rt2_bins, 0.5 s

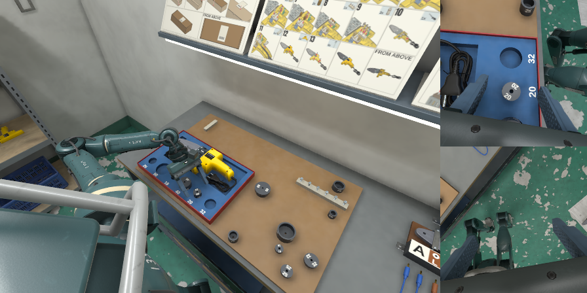R 382 -292 1159, 0 0 -100, 0 -100 0, 110. L 247 372 883, 23 -54 -81, -92 -39 0, 74. Base. Camera 219 -112 1561, 18 68 -71, 96 -29 -4

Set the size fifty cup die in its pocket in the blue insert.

0 128 128 128 128 128 128 0 128 128 157 128 128 128 84 128 128 128
